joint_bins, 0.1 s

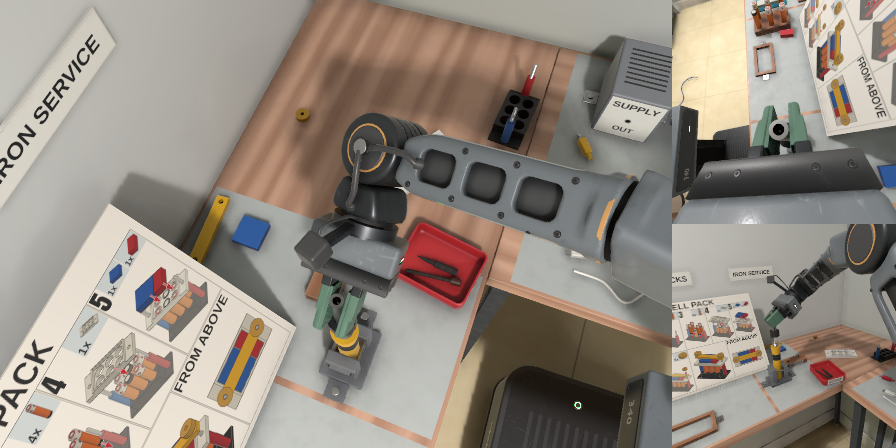R joints 16 33 79 -127 -87 -114, 576 13 245, 5 82 -57, 100 -6 0, 15. Torso joints 521. Camera 480 141 828, 21 -36 -91, -94 -34 -8

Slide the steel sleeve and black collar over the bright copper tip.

128 130 129 128 130 126 0 128
